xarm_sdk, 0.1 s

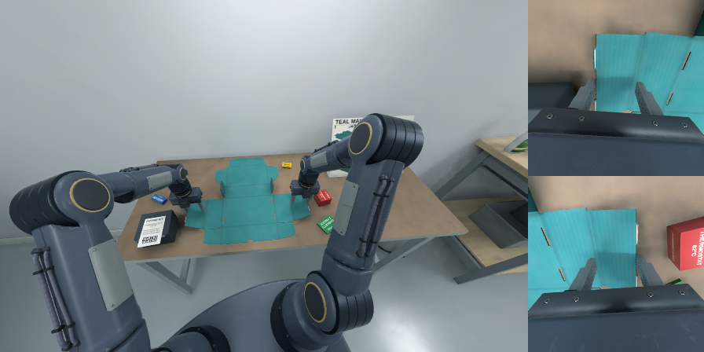R 430 -342 43, 2 5 -100, -25 -97 -5, 62. L 548 112 43, -1 -5 -100, -25 -97 5, 62. Base. Head -20 46. Camera 49 -28 699, 65 -24 -73, -34 -94 0
right.set_servo_cartesian([430.4, -341.9, 42.9, -177.2, -0.2, -14.7])
right.set_gripper_position(479)
left.set_servo_cartesian([548.1, 111.8, 43.0, 177.1, 0.1, -14.3])
left.set_gripper_position(477)
base.move(0.0, 0.0, 0.0)
head.move(-20.1, 46.4)

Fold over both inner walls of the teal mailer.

right.set_servo_cartesian([436.5, -319.3, 68.2, -174.6, 0.1, -14.2])
right.set_gripper_position(464)
left.set_servo_cartesian([541.7, 88.9, 67.4, 174.6, 0.4, -14.3])
left.set_gripper_position(464)
base.move(0.1, 0.0, 0.0)
